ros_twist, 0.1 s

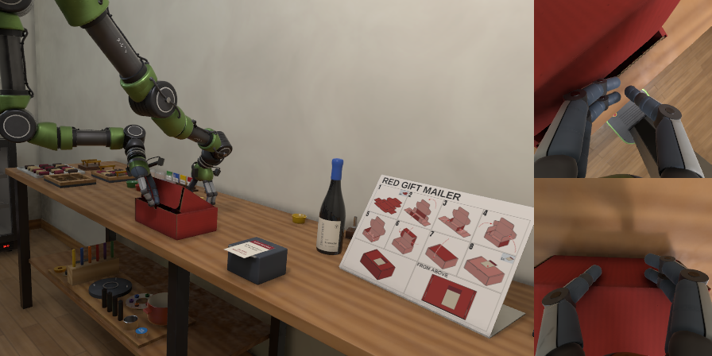R 612 -2 72, -5 -1 -100, 19 -98 0, 60, tips 0 -39 146, 12 38 146, -12 38 147. L 416 -12 107, 21 -37 -91, -67 -73 15, 5, tips 0 11 146, 12 -12 147, -12 -10 147. Base. Camera -245 -1219 463, 69 70 -19, 72 -69 7

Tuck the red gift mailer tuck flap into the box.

right_twist: {linear: {x: 0.014, y: 0.001, z: 0.081}, angular: {x: 0.00, y: 0.00, z: 0.00}}
right_gripper: {position: 0.062}
right_thumb: {thumb_x: 0.000, thumb_y: 0.000, thumb_z: 0.000}
right_index: {index_x: 0.000, index_y: 0.000, index_z: 0.000}
right_middle: {middle_x: 0.000, middle_y: 0.000, middle_z: 0.000}
left_twist: {linear: {x: 0.003, y: 0.002, z: -0.001}, angular: {x: 0.00, y: 0.00, z: 0.00}}
left_gripper: {position: 0.006}
left_thumb: {thumb_x: 0.000, thumb_y: 0.000, thumb_z: 0.000}
left_index: {index_x: 0.000, index_y: 0.001, index_z: -0.009}
left_middle: {middle_x: 0.000, middle_y: 0.000, middle_z: 0.000}
cmd_vel: {linear: {x: 0.000, y: 0.000}, angular: {z: 0.00}}
